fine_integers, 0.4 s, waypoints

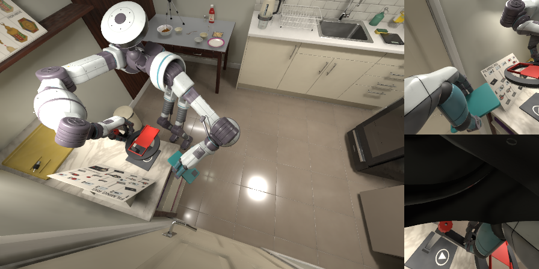R 534 277 1189, -2 5 -100, -99 -15 2, 20, tips 21 37 153, 35 76 155, 9 77 154. L 495 619 1187, 26 -32 -91, -95 7 -30, 67, tips 20 -13 153, 29 -100 154, 6 -100 155. Base. Camera 609 818 1826, -40 -30 -87, -56 83 -3
53448,27692,118920,-23589,20363,805,1958,2097,3655,15288,3486,7614,15545,903,7692,15385,49466,61929,118679,20280,-22809,6602,6702,2050,-1254,15334,2941,-9975,15429,559,-10019,15452,0,0,0

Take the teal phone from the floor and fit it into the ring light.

53442,27713,118346,-23571,20336,864,472,2557,6858,14085,3080,5843,14934,778,6160,14578,49434,61932,118725,20280,-22811,6596,5179,2220,-3751,15032,2994,-8532,15266,602,-9216,15347,-11,14,1
